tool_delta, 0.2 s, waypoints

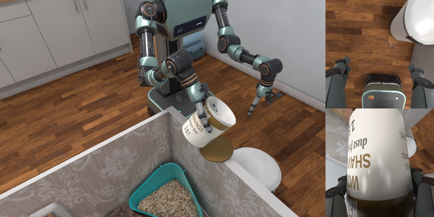R 128 551 548, 45 80 -39, 32 26 91, 115, tips 0 -68 146, 12 64 147, -12 66 148. L 435 767 825, 0 100 0, -83 0 -55, 126, tips 0 75 145, 12 -74 147, -12 -74 147. Camera 1277, -6 66 75, 100 9 0

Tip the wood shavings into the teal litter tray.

R454523516501486508485t500517503i500483502m500489502 L500500500500500500500
